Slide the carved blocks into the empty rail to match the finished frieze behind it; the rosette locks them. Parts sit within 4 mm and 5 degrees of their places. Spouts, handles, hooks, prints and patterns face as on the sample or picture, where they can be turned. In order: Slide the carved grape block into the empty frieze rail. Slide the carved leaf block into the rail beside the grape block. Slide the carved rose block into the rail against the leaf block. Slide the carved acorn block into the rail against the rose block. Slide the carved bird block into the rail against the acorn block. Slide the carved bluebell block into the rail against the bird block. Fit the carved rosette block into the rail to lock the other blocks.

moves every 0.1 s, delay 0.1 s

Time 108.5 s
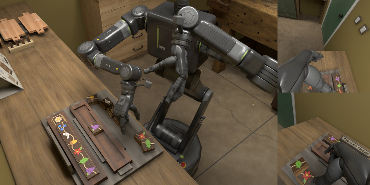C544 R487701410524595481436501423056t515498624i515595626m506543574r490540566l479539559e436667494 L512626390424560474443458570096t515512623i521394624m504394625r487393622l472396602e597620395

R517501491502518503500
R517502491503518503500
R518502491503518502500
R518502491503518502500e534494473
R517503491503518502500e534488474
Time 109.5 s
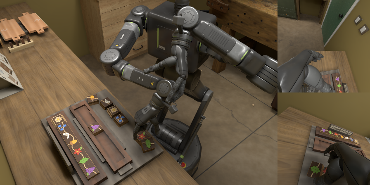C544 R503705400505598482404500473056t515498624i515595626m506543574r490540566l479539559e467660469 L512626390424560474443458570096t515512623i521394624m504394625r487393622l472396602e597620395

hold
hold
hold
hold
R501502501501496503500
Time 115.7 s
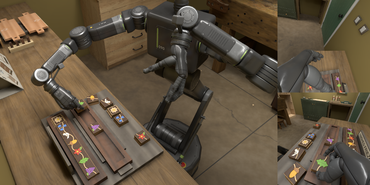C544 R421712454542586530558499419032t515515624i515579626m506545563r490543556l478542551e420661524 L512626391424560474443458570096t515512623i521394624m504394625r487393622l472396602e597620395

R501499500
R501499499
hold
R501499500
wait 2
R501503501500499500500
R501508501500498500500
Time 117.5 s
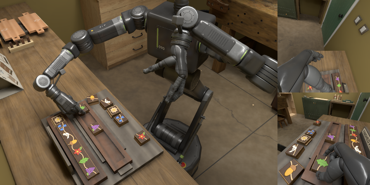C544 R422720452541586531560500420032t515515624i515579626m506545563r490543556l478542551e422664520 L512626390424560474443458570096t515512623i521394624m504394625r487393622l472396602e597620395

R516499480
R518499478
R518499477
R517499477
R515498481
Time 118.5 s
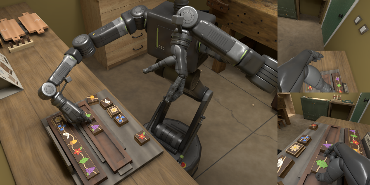C544 R431720439542586530560499420034t515511624i516576625m506545563r490543556l478542551e426665510 L511626391424560474443458570096t515512623i521394624m504394625r487393622l472396602e597620395

hold
R503497498t500511499i500494499
R503495498t500501500i500500501
R503487498t500499500i500501500
R504479498500501500500t500499500i500502500
R512478496500508501500i500502500e490489518
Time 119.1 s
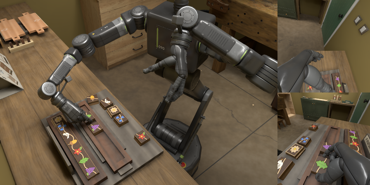C544 R432718438542586530560499420036t514509624i516577626m506545563r490543556l478542551e426665510 L512626390424560474442458570096t515512623i521394624m504394625r487393622l472396602e597620395

R524482493500517501500t500496500i500508500m500499503r500498502l500499502e486491530
R537488490500526501500t501492500i500513500m500499507r500499504l500499503e485492538
R545493487500532500500t501491500i500513500m500498507r500498507l501498506
R549497485499535500500t501495500m500500506l500499504
R549498484499534500500m500500505r500500504l500500503e493483517
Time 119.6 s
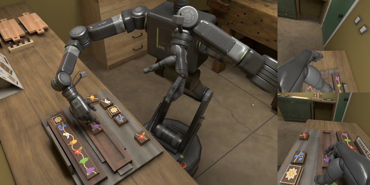C544 R447712432548586514527501404051t515501625i516591626m506543570r490541561l478540555e420660523 L512626391424560474443458570096t515512623i521394624m504394625r487393622l472396602e597620395

R543498486499529500500r500500502l500500502e495475504
R535499489499524500500r500500502e498473493
R529500491499520500500e500480490
R528500493500518499500r500500502l501500501e502493489
R530501492500519499500r500499501e504514489
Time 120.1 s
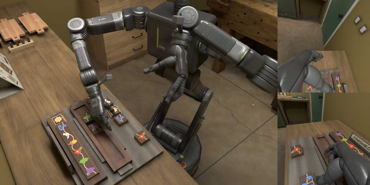C544 R465712426549587492485500401052t515501624i516592626m506543574r490541565l478540558e418651525 L512626390424560474443458570096t515512623i521394624m504394625r487393622l472396602e597620395

R534501490500523500500r500499501e508535487
R535501488499526501500l500499501e513546482
R539501486499528501500
R545502484499532500500
R546503483499532500500
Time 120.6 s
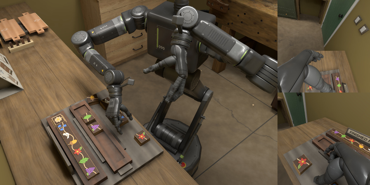C544 R484713419541587472444500417052t515501624i516592626m506543574r490540566l478539559e426669512 L512626390424560474443458570096t515512623i521394624m504394625r487393622l472396602e597620395

R541504485499529500500
R531506489500522500500e535520460
R522508494500515500500
R511506498500508501500
R504503501
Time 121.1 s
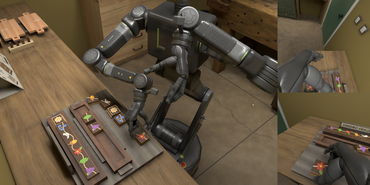C544 R498717413529587460420500440052t515501624i516592626m506543574r490540566l478539560e441679496 L512626390424560474443458570096t515512623i521394624m504394625r487393622l472396602e597620395

R500500501500501500500
hold
R500499501
hold
hold
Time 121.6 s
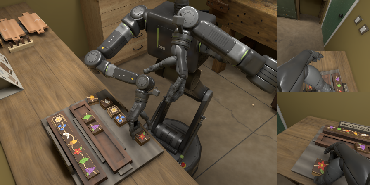C544 R498717413529587460419500441052t515501624i516592626m506543574r490540566l478539560e441679495 L512626390424560474443458570096t515512623i521394624m504394625r487393622l472396602e597620395

R499499502
R499499503
hold
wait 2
R500505501t500503500i500498500
R501511502t500509500i500492500
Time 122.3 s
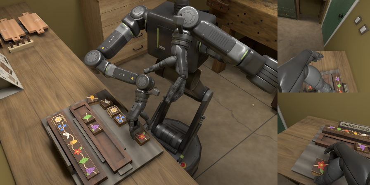C544 R498717413529587460419500441052t515501624i516592626m506543574r490540566l478539560e441679496 L512626390424560474443458570096t515512623i521394624m504394625r487393622l472396602e597620395

R501514502t500503500i500498500
R500511502500499499500t500508500i500493500m500500499r500500498l501500499
R500507501t500502500i500498500m500500501r500501500l501500500
R499504501t500504500i500497500r500500501
R500501501t500502500i500498500m500500501r500500501
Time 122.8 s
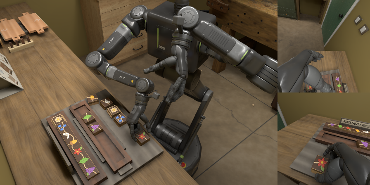C544 R498722413530587460420500440040t515509625i516585626m506543573r490540565l479539559e442682497 L512626390424560474443458570096t515512623i521394624m504394625r487393622l472396602e597620395

Rt500509500i500491500m500500498r500500498l500500499
Rt499500500i499500500m500501500r499500500l499500500
Rt500507499i500493499m500500499r500500499l500500499
Rt500497500i500503500m500500501r500500501l500500501
Rt500503500i500495500
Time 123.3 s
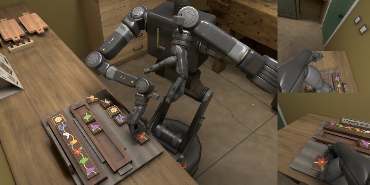C544 R498723413530587460420500440032t515515624i515579625m506544574r490540565l478539559e442682497 L512626390424560474443458570096t515512623i521394624m504394625r487393622l472396602e597620395

Rt500500501i500499500
Rt500508499i500491499m500500499r500500499l500500499
Rt501514498i501486498m500500497r500500497l501500497
Rt501518497i502483497
Rt501516497m500500497r500500497l501501497
R500494502t501518497i502482497m500500497r500500497l501501497
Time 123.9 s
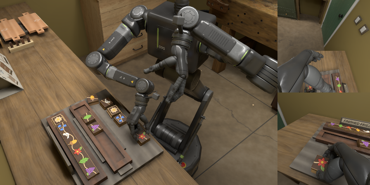C544 R498723413530587460420500440028t515517624i515576625m506543571r490540563l479539557e442682497 L512626390424560474443458570096t515512623i521394624m504394625r487393622l472396602e597620395

R500485502m500500497e498491496
R495474504m500500497r500500497l500500498e492485498
R486467508i501482496m500500497r500500497l500500498e486482504
R472470516e477483518
R460480523m500500497r500501498l500501498e470484533
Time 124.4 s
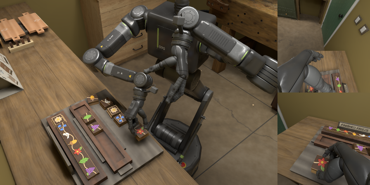C544 R495713415530587460420500440028t515517624i515576625m506543567r490540559l479540553e439678497 L512626390424560474443458570096t515512623i521394624m504394625r487393622l472396602e597620395

R451489528e468486545
R448494529e470487551
R448496529m500501498r499501499l500501499e473487555
R449498529e478486556
R448498529e482484557
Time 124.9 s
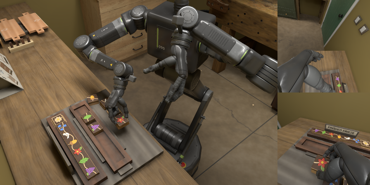C544 R471709428530586460420500440028t515517624i515576625m506544564r490541557l478541551e425671518 L512626390424560474443458570096t515512623i521394624m504394625r487393622l472396602e597620395

R448499529m500501499r500501499e486484557
R447500529e490483556
R448500529e494482554
R448500529
R449501529
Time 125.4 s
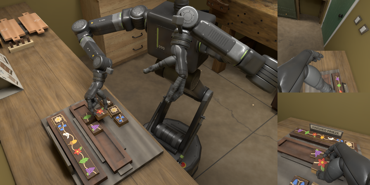C544 R443709443530586460420500440029t515517624i515576625m506545562r490542556l478542551e418661550 L512626391424560474443458570096t515512623i521394624m504394625r487393622l472396602e597620395

R450502527
R454503525
R461504521
R472505516
R484505509
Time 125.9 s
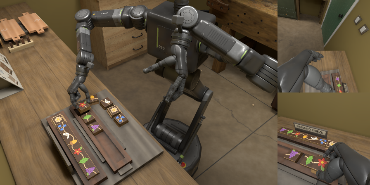C544 R423711454530586460420500440029t515517624i515576625m506545562r490542556l478542551e420656566 L512626391424560474443458570096t515512623i521394624m504394625r487393622l472396602e597620395

hold
R499500501
hold
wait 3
R502499499
R502499498
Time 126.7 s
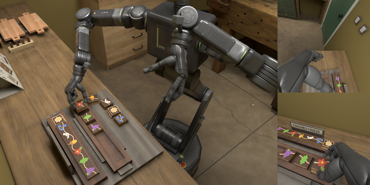C544 R421712455530586460420500440029t515517624i515576625m506545562r490542556l478542551e421656567 L512626391424560474443458570096t515512623i521394624m504394625r487393622l472396602e597620395

hold
hold
hold
R500503500500499500500
R500508500
R500512500500499500500
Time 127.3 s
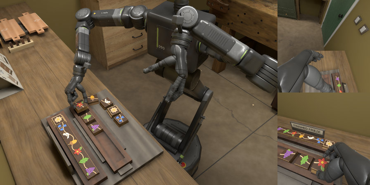C544 R421713454530586460420500440029t515517624i515576625m506545562r490542556l478542551e420656566 L512626391424560474443458570096t515512623i521394624m504394625r487393622l472396602e597620395

R501512500
R501511500e499501497
R502508499
R501505499
R501504499t500518497r500501499
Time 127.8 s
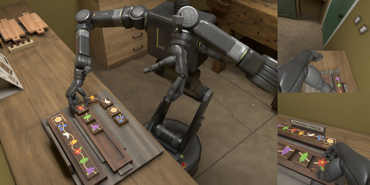C544 R421718454531586460421500439029t515517624i515576625m506545562r490542556l478542551e420658565 L512626391424560474443458570096t515512623i521394624m504394625r487393622l472396602e597620395

R502503498
R504503496
R508503490
R512502485
R515499480
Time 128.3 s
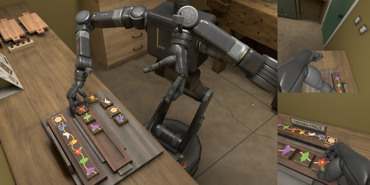C544 R423719451531586460420500439029t514517624i515576625m506545562r490543556l478542551e420660561 L512626391424560474443458570096t515512623i521394624m504394625r487393622l472396602e597620395

R517499478
R519499476
R518499477
R513499483
R508499490
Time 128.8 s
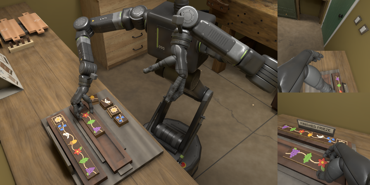C544 R430719442531586460420500439029t514517624i515576625m506545562r490543556l478542551e419664552 L512626391424560474443458570096t515512623i521394624m504394625r487393622l472396602e597620395

hold
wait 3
R501499500
Rt500509499i501491499
R501498500t500501500i500500501
R501493501t500499500i500501500
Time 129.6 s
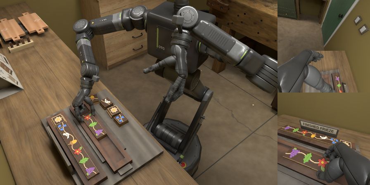C544 R432719439531586460420500439030t514516624i514576625m506545562r490543556l478542551e419665549 L512626391424560474443458570096t515512623i521394624m504394625r487393622l472396602e597620395

R501484501t500498500i500501500
R500478506500494501500t500498500i500501499
R499478515501484502500t500495500i500505500m500499503r500499502l500499501e497475517
R499485523502475502500t500491500i500510500m500499506r500497503l501497503e498470522
R499491527502471502500t501487500i501514500r500498506l500498505e499471523
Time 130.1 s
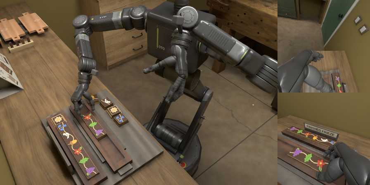C544 R432712443534587465429500430035t514512625i514580625m506545564r490542557l478541551e418660553 L512626390424560474443458570096t515512623i521394624m504394625r487393622l472396602e597620395

R499496528502471502500m500500506r500499504
R499499528502471503500m500500506r500500503l500500502
R500499527501470503500r500500502l501500502
R501501528501469503500m500500503r500500502
R501503531501465503500r500500502
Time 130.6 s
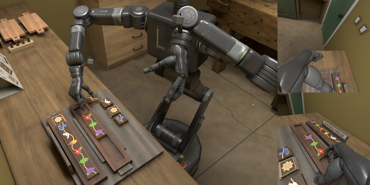C544 R431711458542590489475500403053t515500625i515593625m506544573r490540563l479539557e419651563 L512626391424560474443458570096t515512623i521394624m504394625r487393622l472396602e597620395

R502504534500462504500r500500502l500500502
R502505533499464503500r500500502
R502505529499469503500r500500502l500500502
R502507521499477502500
R502509514499484502500
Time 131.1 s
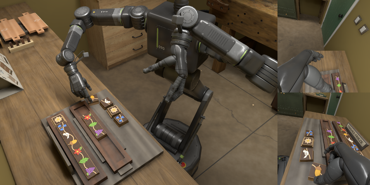C544 R432714473538592509524500403053t515500625i515593625m506544574r490540565l478539559e420653565 L512626391424560474443458570096t515512623i521394624m504394625r487393622l472396602e597620395

R501507507500492501500
R501502502
R501499500
hold
hold
R501506500t500505500i500493500
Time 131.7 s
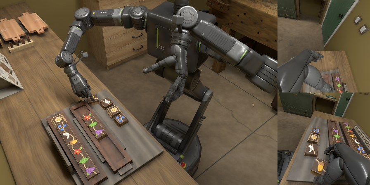C544 R432716475536593513534500406053t515500625i515593625m506544574r490540566l478539559e420655564 L512626391424560474443458570096t515512623i521394624m504394625r487393622l472396602e597620395

R500512500t500510500
R500515500i500494500
R500512500t500504500i500495500
R501508500t500499500i500498500
R501505500t500504500i500493500l500500499
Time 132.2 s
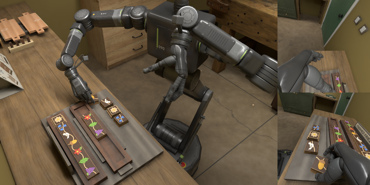C544 R431722475536593513534500406040t515509625i515584625m506544574r490540566l478539559e420656563 L512626391424560474443458570096t515512623i521394624m504394625r487393622l472396602e597620395

Rt500501500i500499500l501500500
Rt500502500i500496500
Ri500502500
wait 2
Rt500504500i500495500
Rt500510500
hold
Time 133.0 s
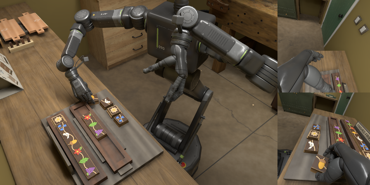C544 R432723475536593513534500406036t515511625i515582625m506544574r490540566l479539559e420657563 L512626391424560474443458570096t515512623i521394624m504394625r487393622l472396602e597620395

Rt500504500i500495500
hold
Rt501508499i501488499m500500498r500500498l500500498
Rt501516497i502483497m500500497r500500497
Rt501517497m500500497l500500497
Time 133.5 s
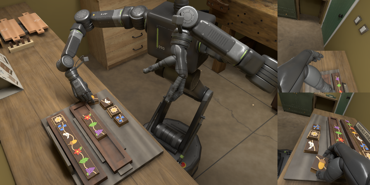C544 R432723475536593513534500406029t515516625i515577625m506544573r490540565l479539558e420657563 L512626391424560474443458570096t515512623i521394624m504394625r487393622l472396602e597620395

R501495500t501519496i502482496m500500497r500500497
R501489500m500500497r500500497l501501497
R501480500m500500497
R501471500i501482497m500500497r500500497l501501498
R498468497500507500500m500500497l500500498
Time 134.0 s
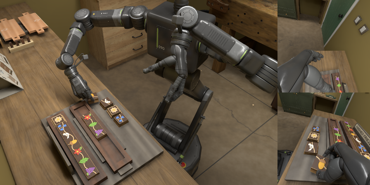C544 R432717475536593513534500406028t515517624i516576625m506544567r490540560l479540554e420655564 L512626391424560474443458570096t515512623i521394624m504394625r487393622l472396602e597620395

R495473490500519500500m500500497r500501497l500500498
R492482484500531500500
R490491481500538500500m500501497l500501498e503489512
R490496481500539500500r499501498
R491499481500538500500
